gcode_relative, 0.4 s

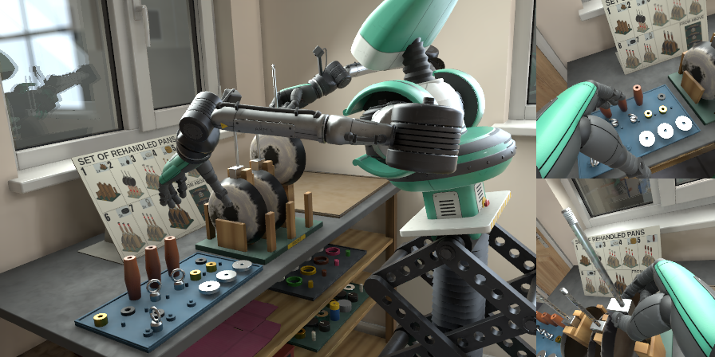R 468 8 323, 3 82 -58, 100 -2 2, 8, tips 16 30 124, 16 61 125, 7 45 62, -10 43 56, -22 42 51. L 338 482 233, 0 -42 -91, -100 0 1, 96, tips 15 12 123, 21 -106 124, 4 -106 125, -13 -107 122, -28 -104 102. Base. Camera -274 1145 490, 55 -80 -25, -83 -56 -6

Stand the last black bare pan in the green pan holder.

T1 G91 G1 X-0.1 Y-1.5 Z-52.5 A-8.6 B0.1 C-0.4 S0.0
